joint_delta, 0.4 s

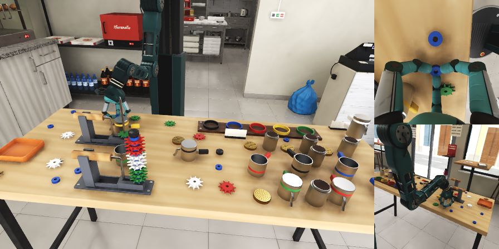R joints -2 9 106 -20 -79 -151, 481 -25 9, 0 0 -100, -87 50 0, 18, tips 0 -19 135, 15 9 136, -14 8 136. Torso joints 711. Base. Camera 1271 542 521, -83 -23 -51, -28 96 3

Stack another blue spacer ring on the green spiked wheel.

R466591548480356484485t500504498i494496496m506497497
